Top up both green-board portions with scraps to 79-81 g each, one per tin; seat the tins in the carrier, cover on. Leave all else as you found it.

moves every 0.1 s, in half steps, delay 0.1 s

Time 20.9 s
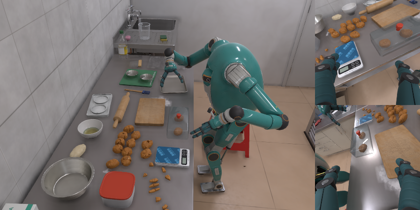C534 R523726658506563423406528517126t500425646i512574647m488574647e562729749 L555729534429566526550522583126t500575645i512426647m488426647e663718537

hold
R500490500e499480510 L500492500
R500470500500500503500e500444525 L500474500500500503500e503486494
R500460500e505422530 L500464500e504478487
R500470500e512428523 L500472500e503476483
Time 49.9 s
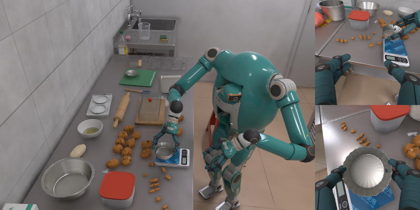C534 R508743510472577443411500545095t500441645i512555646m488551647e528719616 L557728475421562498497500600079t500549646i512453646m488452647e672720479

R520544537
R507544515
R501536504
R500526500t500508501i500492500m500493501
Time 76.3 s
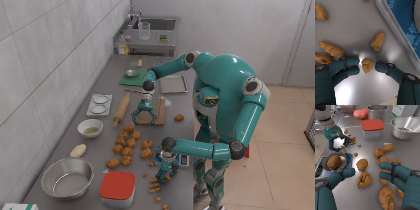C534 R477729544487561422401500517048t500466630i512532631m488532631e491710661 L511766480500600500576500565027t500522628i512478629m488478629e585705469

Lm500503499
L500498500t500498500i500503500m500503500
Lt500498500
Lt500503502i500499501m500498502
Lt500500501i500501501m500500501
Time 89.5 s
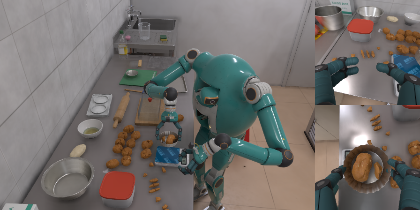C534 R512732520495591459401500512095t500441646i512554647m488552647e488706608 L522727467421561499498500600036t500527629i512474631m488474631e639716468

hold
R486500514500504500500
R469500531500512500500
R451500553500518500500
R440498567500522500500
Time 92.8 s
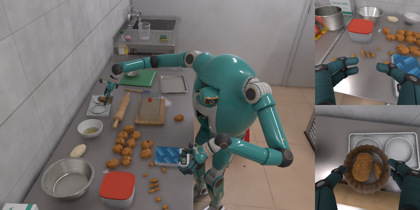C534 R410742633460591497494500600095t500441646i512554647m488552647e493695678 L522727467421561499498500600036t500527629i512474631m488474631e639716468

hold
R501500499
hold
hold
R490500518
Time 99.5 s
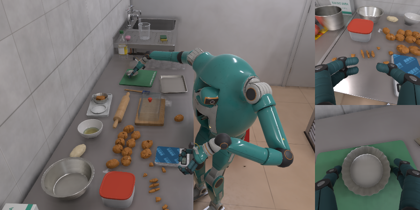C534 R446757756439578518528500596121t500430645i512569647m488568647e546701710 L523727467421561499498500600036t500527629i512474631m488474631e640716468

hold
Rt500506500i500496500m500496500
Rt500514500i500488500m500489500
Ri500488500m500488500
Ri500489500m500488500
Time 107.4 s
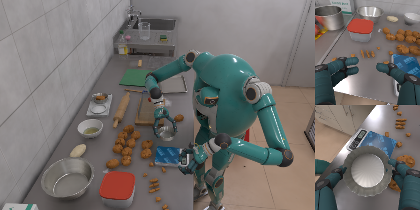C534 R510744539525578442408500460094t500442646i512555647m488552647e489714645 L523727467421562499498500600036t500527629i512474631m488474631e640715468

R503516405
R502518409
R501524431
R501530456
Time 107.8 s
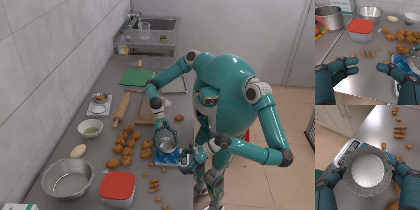C534 R511748520526578443408500460094t500442646i512555647m488552647e490716627 L523727467421562499498500600036t500527629i512474631m488474631e640715468

R501532482
R500526494t500508501i500490501m500496500
R500516500t500503500i500497500m500498500
Rt500499500i500501500m500501500
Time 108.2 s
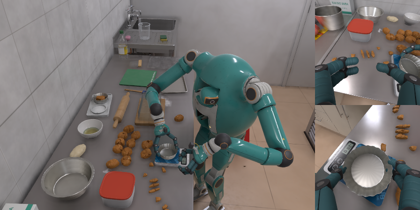C534 R511754518525578442408500460095t500442646i512555647m488552647e492719625 L523727467421561499498500600036t500527629i512474631m488474631e640715468

Rt500498500i500502500m500502500
Rt500497500i500503500m500503500
Rt500496500i500504500m500504500
Rt500490500i500511500m500513500
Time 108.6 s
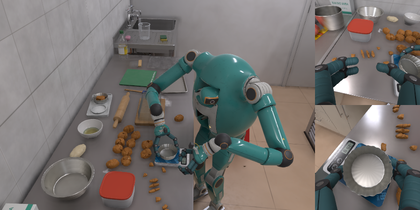C534 R511754518525578442408500460101t500438646i512559647m488555647e492719625 L523727467421561499498500600036t500527629i512474631m488474631e640715468

Rt500493500i500509500
hold
hold
Rm500502500
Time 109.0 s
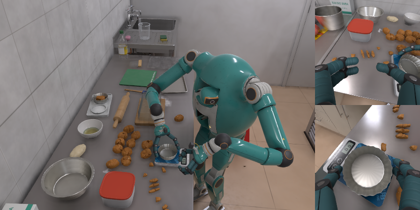C534 R511754518525578442408500460119t500431646i512568647m488567647e492719625 L523727467421561499498500600036t500527629i512474631m488474631e640715468

hold
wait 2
R500484500
R499466501
R496452507
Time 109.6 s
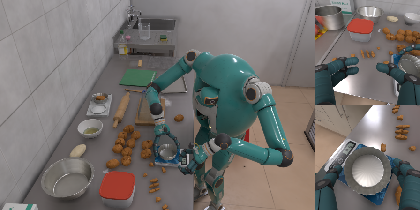C534 R511750518525578442408500460119t500431646i512568647m488568647e491717625 L523727467421561499498500600036t500527629i512474631m488474631e640715468

R493446516
R489444526
R486450534
R488462530
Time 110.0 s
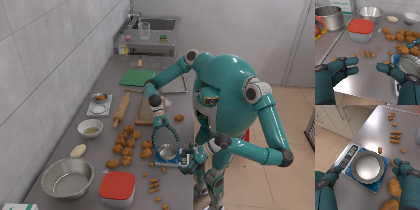C534 R508739523525578442408500460119t500431646i512568647m488568647e487712629 L523727467421561499498500600036t500527629i512474631m488474631e640715468

R492474520
R497488509
R499496501
hold
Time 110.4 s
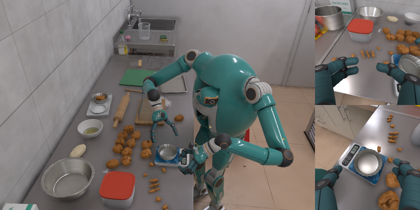C534 R507735526525578442408500460119t500431646i512568647m488568647e486711631 L523727467421561499498500600036t500527629i512474631m488474631e640716468

hold
R489498509497506500500 L503500508499506499500t500503500i500497500m500497500
R476494516494514500500 L504500518499516496500t500509504i500489507m500489507
R462492524491522497500 L506500528499526496500t500512509i500488509m500487509
R451490530490528496500 L507502532497532494500t500511509i500490508
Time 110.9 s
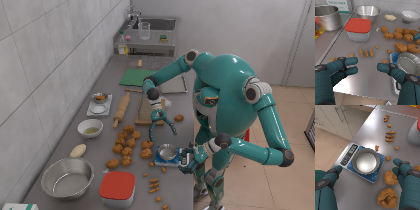C534 R504734528521576438406499467119t500431646i512568647m488568647e486711637 L523727470422563504506501600046t500532631i512468634m488468634e640713466

R445490536489532497500 L509504537497534492500i500495504m500495504
R444488534487532499500 L509504540499536493500
R444488534487532499500 L509502540499536493500
R444488534487532499500 L510504538497536492500
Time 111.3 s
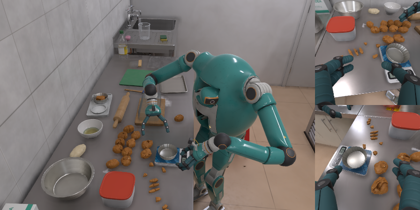C534 R491731536507570428400499490119t500431646i512568647m488568647e489713650 L525728478429567523532502595063t500540639i512461640m488460640e638709463

R447488534487530499500 L509502537496538493500
R451490530489528500500 L507502538496538493500
R463492523492522500500 L507502538496536493500
R476494516494514500500 L509504540497536494500
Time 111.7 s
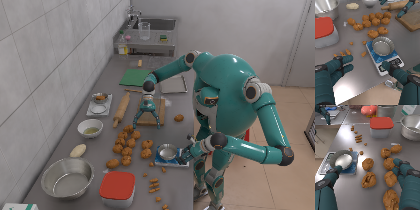C534 R480729543491563423401500512119t500431646i512568647m488568647e493715659 L527729487442572539557502582063t500540639i512461640m488461640e633706461

R487496507497508500500 L509502540496536496500
R496500501 L506502540494536494500
L506502540494536494500
L509502540494536494500
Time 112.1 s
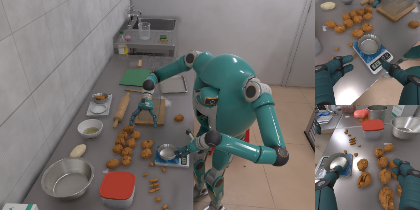C534 R477728544487562422401500517119t500431646i512568647m488568647e494715660 L530730496457575550577502563063t500540639i512461640m488461640e625706460

L509502540494536494500e458504500
Re496494501 L507504541493536496500
L507504541493536496500
L506502540493536496500
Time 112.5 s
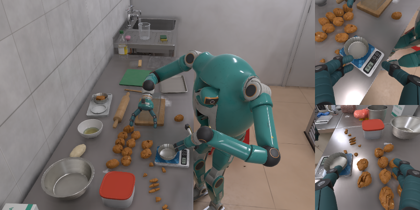C534 R477728544487562422401500517119t500431646i512568647m488568647e494714660 L532730506474579555592502540063t500540639i512461640m488461640e616706460

L507502538494534497500
L507502535494532497500
L506502528494524497500
L503500520497516497500
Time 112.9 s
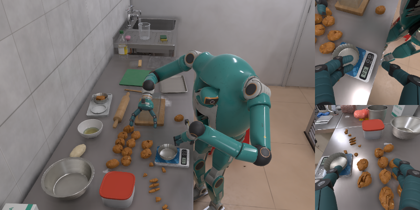C534 R477728544487562422401500517119t500431646i512568647m488568647e494714660 L534731514490582556599501516063t500540639i512461640m488461640e607705461

L502500510499508499500
hold
hold
hold
B498499494
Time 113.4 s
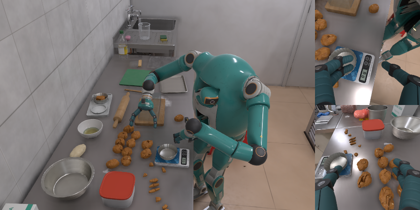C534 R477728544487562422401500517119t500431646i512568647m488568647e494714660 L534731515494583555599500510063t500540639i512461640m488461640e606705461

B495498485
B492497474
B488496463
B485494453
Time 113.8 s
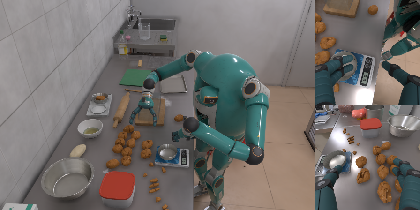C534 R477728553482562423403500523119t500431646i512568647m488568647e502714670 L532731521497583556600500505063t500540639i512461640m488461640e599705464

B483493445
B481493438
B479492432
B477492427
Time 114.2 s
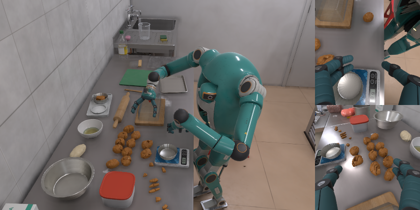C534 R478728581469562427408500539119t500431646i512568647m488568647e524714692 L527731539507583555599500487063t500540639i512461640m488461640e581705472

B476491424
B475491422
B475491422
B476492424
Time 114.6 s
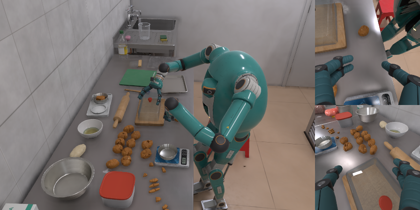C534 R487728616453562437420500560119t500431646i512568647m488568647e559714715 L525731565520583552593500464063t500540639i512461640m488461640e562705487

B477492427
B479492431
B480493437
B482494444
